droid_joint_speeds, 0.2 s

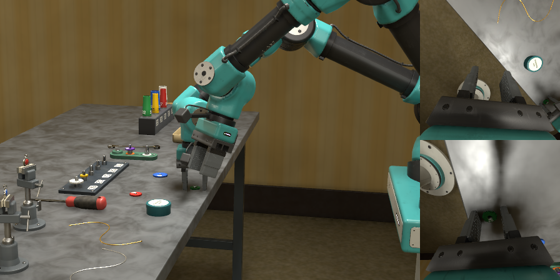R joints -13 62 77 154 -49 -67, 672 27 12, 0 0 -100, 99 15 0, 40. L joints 11 27 104 127 -36 65, 591 350 149, 28 22 -93, 61 -79 0, 44. Camera 331 1778 550, 17 -96 -23, -98 -17 1

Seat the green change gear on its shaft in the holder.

[0.00, -0.01, 0.00, 0.00, -0.01, 0.00, 0.61, 0.00, 0.00, 0.00, 0.00, 0.00, 0.00, 0.53]
